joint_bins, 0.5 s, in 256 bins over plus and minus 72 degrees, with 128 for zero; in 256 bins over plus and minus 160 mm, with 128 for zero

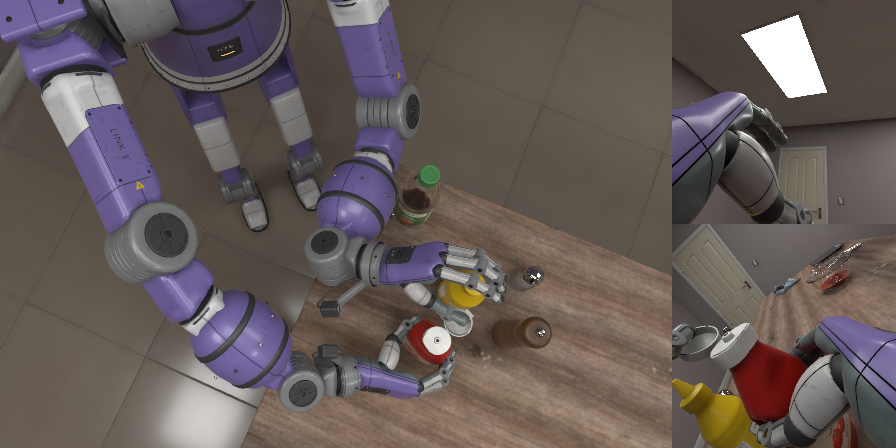R joints 97 2 -131 37 -141 -44 -40, 593 137 114, -38 86 -34, 92 40 0, 56, tips 17 10 124, 21 80 125, 5 82 126, -12 85 122. L joints 47 9 -41 93 -87 -91 100, 567 189 254, 80 58 -15, 19 -48 -86, 69, tips 15 -5 124, 21 -89 126, 4 -89 125, -12 -90 122. Torso joints 507. Camera 547 -8 1042, -19 8 -98, 37 93 0

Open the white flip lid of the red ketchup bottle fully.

128 128 128 128 128 128 128 108 128 128 128 128 128 128 128 127 128 128 127 128 129 128 129 130 129 129 125 186 128 128 128 128 128 128 128 128 128 128 128 128 128
